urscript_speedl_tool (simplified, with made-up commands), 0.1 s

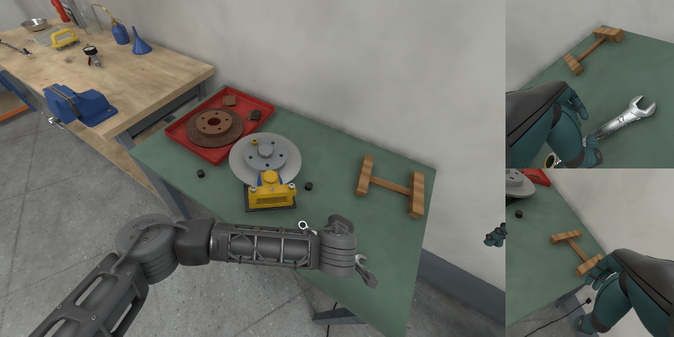R 507 435 107, 0 100 0, 8 0 100, 51, tips 15 14 124, 23 80 125, 6 80 125, -10 40 66. L 234 600 196, 2 100 2, -57 3 -82, 16, tips 17 -25 107, 17 -68 108, 6 -44 74, -10 -40 66. Base. Camera 624, 0 79 61, 100 0 0

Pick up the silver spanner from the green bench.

right: speedl(in_tool([0.000, 0.000, 0.000, 0.00, 0.00, 0.00]), a=5)
right: rq_move(119)
right: set_thumb([0.000, 0.000, 0.000])
right: set_index([0.000, 0.000, 0.000])
right: set_middle([0.000, 0.000, 0.000])
right: set_ring([0.000, 0.000, 0.000])
left: speedl(in_tool([0.001, 0.001, 0.012, 0.00, 0.00, 0.00]), a=5)
left: rq_move(214)
left: set_thumb([0.000, 0.000, 0.000])
left: set_index([0.000, 0.000, 0.000])
left: set_middle([0.000, 0.000, 0.000])
left: set_ring([0.000, 0.000, 0.000])
set_base([0.000, 0.000, 0.00])
